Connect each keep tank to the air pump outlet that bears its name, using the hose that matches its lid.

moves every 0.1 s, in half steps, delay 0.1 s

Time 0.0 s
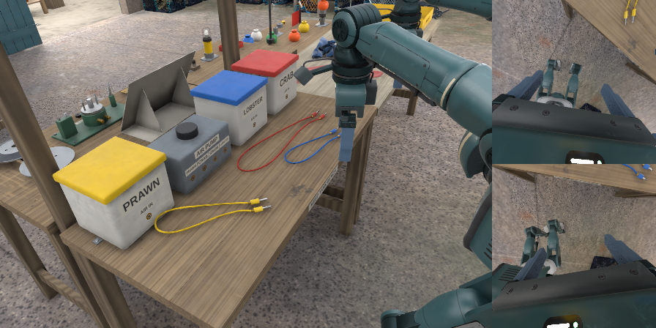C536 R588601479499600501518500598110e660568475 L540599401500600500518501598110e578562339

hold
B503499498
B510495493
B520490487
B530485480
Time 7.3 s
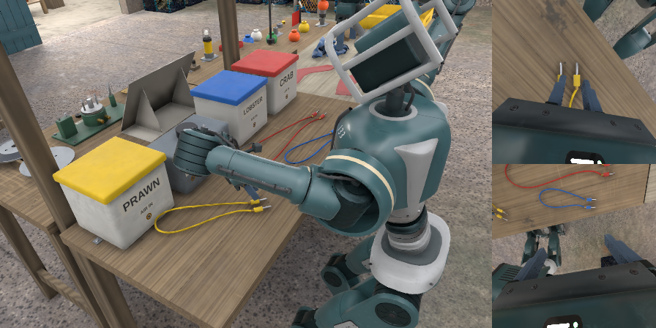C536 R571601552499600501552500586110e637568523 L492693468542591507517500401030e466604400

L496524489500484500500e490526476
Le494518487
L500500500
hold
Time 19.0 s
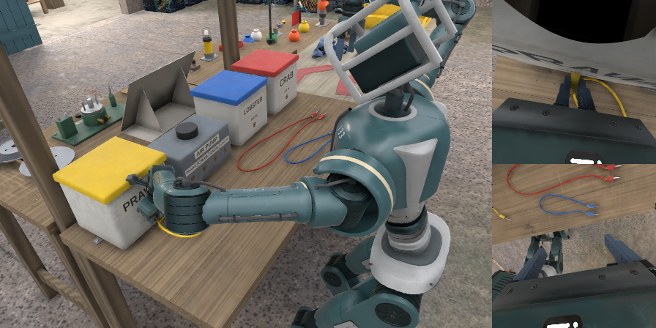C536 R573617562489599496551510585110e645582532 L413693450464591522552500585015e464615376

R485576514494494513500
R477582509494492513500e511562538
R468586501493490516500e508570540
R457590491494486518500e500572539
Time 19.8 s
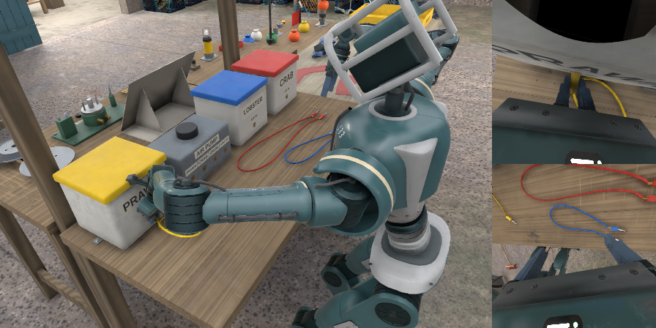C536 R556653559469593482531527591110e644612549 L413693450464591522552500585015e464615376

R403570425500468528500e455576541
R393560420506464534500e444574539
R378544422519460543500e433568536 Le502498496
R371522437531462551500e430554531
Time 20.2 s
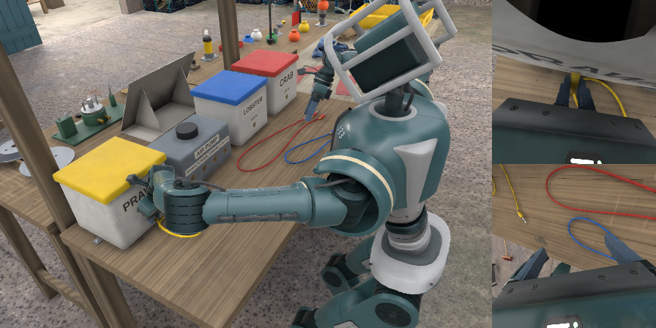C536 R534668544455586475501528596110e632628558 L413693450464591522552500585015e464615376

R375494468542468559500e438534521
R389474494549472559500e453520514
R400454509555474560500e464512510
R411438514558474561500e472504508
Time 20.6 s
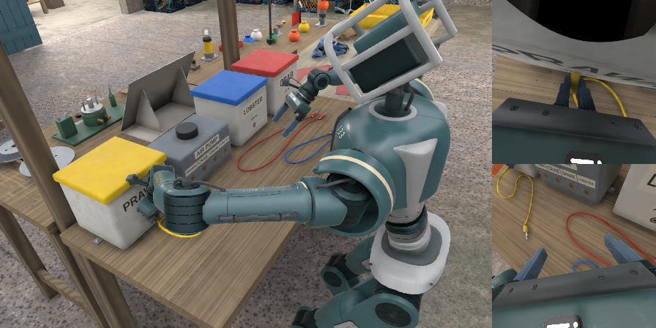C536 R508666538428568486473491596110e620634561 L413693450464591522552500585015e464615376

R423430511559474560500e478500506
R434422503564472560500e480498505
R445420486566470559500e480498505
R457422467567464558500e480494505
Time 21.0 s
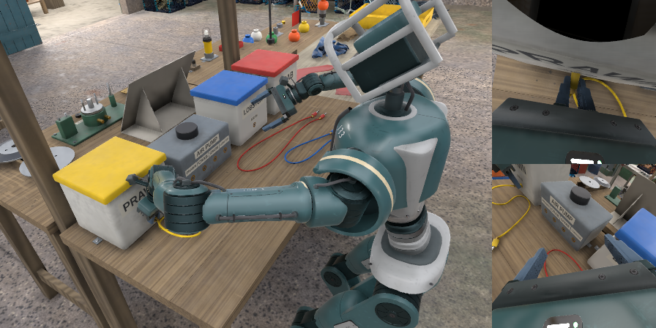C536 R492651538407536492470439573110e615633563 L413693450464591522552500585015e464615376

R469428449567460553500e478490506
R481434430569456552500e475490506
R496448412569452549500
R510464401570448547500
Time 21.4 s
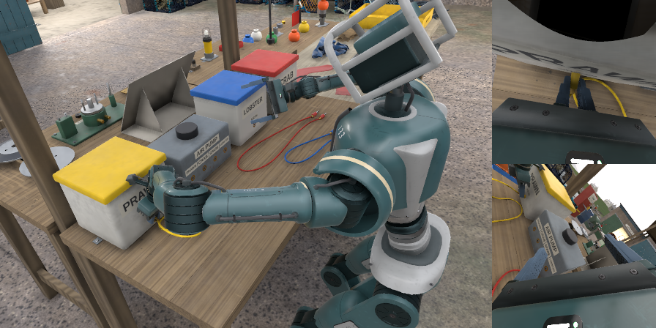C536 R486637526404507473486404525110e610632564 L413693450464590522552500585015e464615376

R521480392572444546500e470488504
R533500392571442541500e470486504
R545520393571440537500e466488502
R555538401573436536500
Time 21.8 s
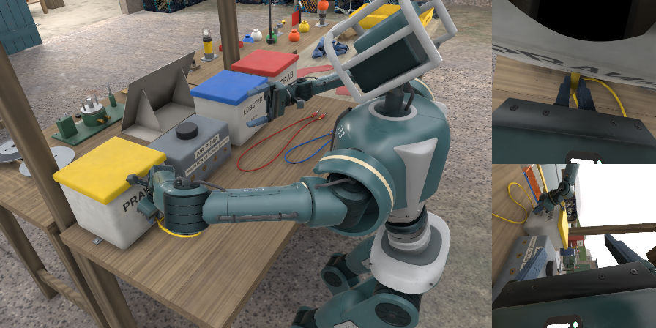C536 R491634503421503438517405473110e603629565 L413693450464590522552500585015e464615376

R562556416572436531500
R564572436574436526500
R566582458573438521500
R561586482571440518500
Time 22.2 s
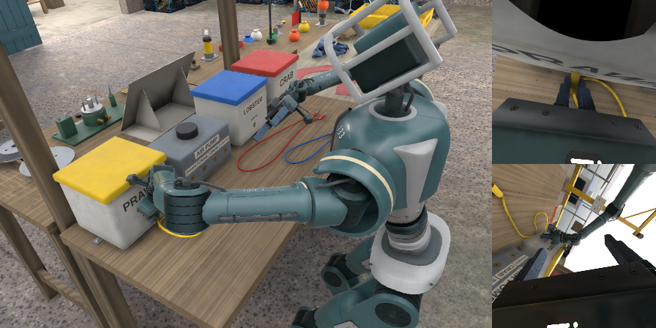C536 R503647487453530417555436446110e596624565 L413693450464590523552500585015e464615376

R559590504572442515500
R551588527572446511500
R544580546570450507500
R536570560568452504500
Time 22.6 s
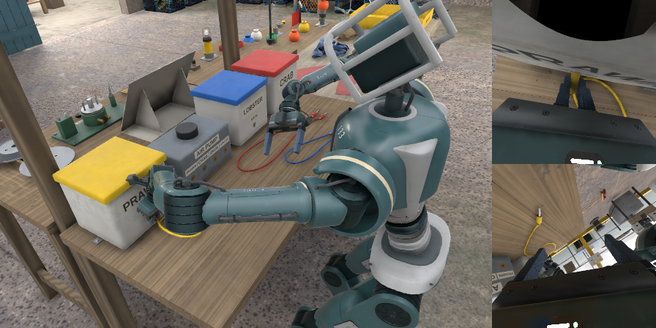C536 R515666489481568430582471450110e590618564 L413693450464590523552500585015e464615376

R527558572565456503500e473478493
R521544581564460501500e478478495
R514530585561466501500
R508518586560470499500
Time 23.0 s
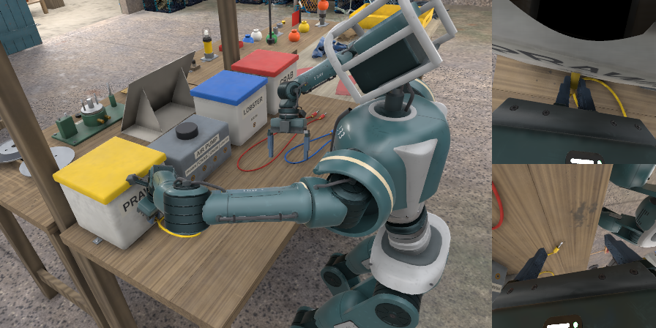C536 R520678505496594465595492469110e585613563 L413693450464590522552500585015e464615376

R504508584556474496500
R501498579552478497500
R499488575547480497500
R498484567543484498500
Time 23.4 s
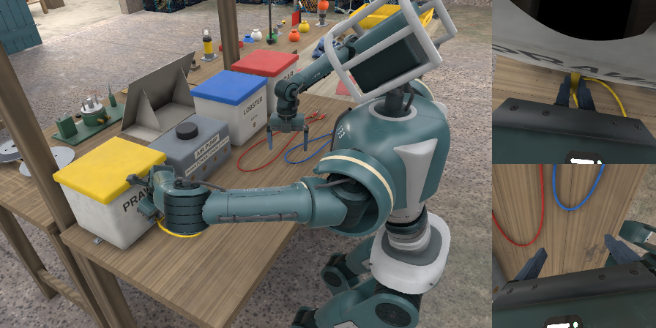C536 R521679523501600504599500486110e581607561 L413693450464590523552500585015e464615376

R496480559538486498500
R495478550534490498500
R495478543528492500500e492492495
R496482533522494498500
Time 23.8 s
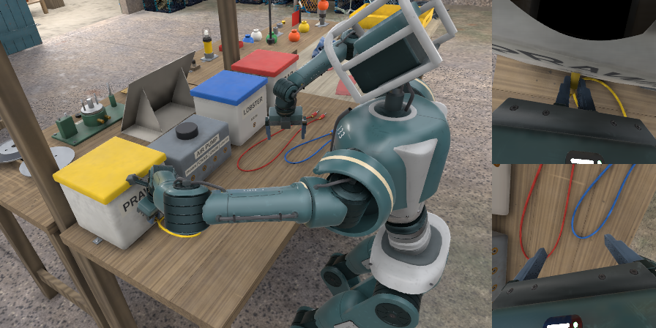C536 R519675535501595531600501495110e579604559 L413693450464590523552500585015e464615376

R498486524518496499500 L503498498500500500500
R499488517513496499500
R501492509
hold
